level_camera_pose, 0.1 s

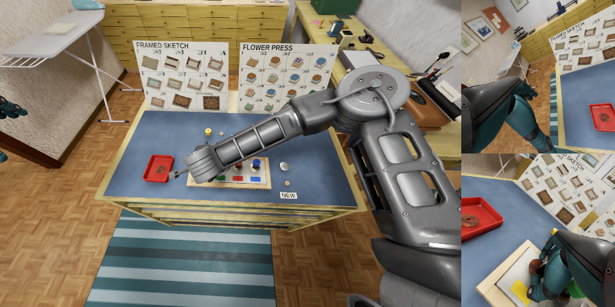R -102 532 280, 0 100 0, -16 0 99, 19, tips 17 22 107, 17 69 108, 6 44 70, -10 40 61. L -412 218 185, 0 100 0, 41 0 -91, 96, tips 15 12 123, 21 -106 124, 4 -106 125, -13 -107 122. Base. Head -24 58. Camera 1431, 0 85 53, 100 0 0
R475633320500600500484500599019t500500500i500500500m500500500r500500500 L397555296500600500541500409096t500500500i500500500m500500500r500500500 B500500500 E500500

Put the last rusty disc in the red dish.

R475627320500600500484500599004t500502499i501496499m500500497r500500498
